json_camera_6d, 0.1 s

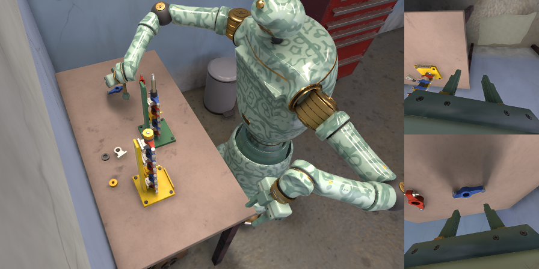R -389 -237 1337, -47 1 88, -80 43 -43, 55. L 152 236 898, -48 61 63, 24 79 -57, 48. Base. Camera 1018, 8 -60 -80
{"right": {"position": [-0.389, -0.237, 1.337], "rotation": [0.385, 0.903, 0.194, -0.795, 0.431, -0.427], "gripper": 0.055}, "left": {"position": [0.152, 0.236, 0.898], "rotation": [0.842, 0.128, 0.524, 0.236, 0.786, -0.572], "gripper": 0.048}, "base": [0.000, 0.000, 0.000]}

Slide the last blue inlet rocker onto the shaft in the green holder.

{"right": {"position": [-0.389, -0.238, 1.337], "rotation": [0.385, 0.902, 0.194, -0.795, 0.431, -0.427], "gripper": 0.088}, "left": {"position": [0.152, 0.236, 0.898], "rotation": [0.842, 0.129, 0.524, 0.236, 0.786, -0.572], "gripper": 0.048}, "base": [0.000, 0.000, 0.000]}
